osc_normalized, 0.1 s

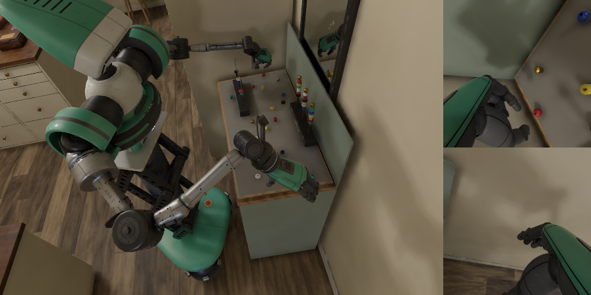R 578 -173 1158, 0 0 -100, 100 0 0, 96, tips 15 -12 123, 21 106 124, 4 106 125, -13 107 122, -28 104 102. L 359 697 898, -28 34 -90, -92 -38 14, 13, tips 15 -27 124, 16 -67 124, 6 -43 73, -10 -40 65, -21 -39 59. Base. Camera 580 -575 1865, -25 57 -78, 96 23 -14

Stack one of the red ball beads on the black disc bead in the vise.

[0.000, 0.000, 0.000, 0.000, 0.000, 0.000, -1.00, 0.000, 0.000, 0.000, 0.000, 0.000, 0.000, 0.000, 0.000, 0.000, 0.000, 0.000, 0.000, 0.000, 0.000, 0.000, 0.009, 0.043, -0.070, 0.036, 0.007, 0.058, 0.62, 0.000, 0.000, 0.000, 0.000, 0.000, 0.000, 0.000, 0.000, 0.000, 0.000, 0.000, 0.000, 0.000, 0.000, 0.000, 0.000, 0.000, 0.000]
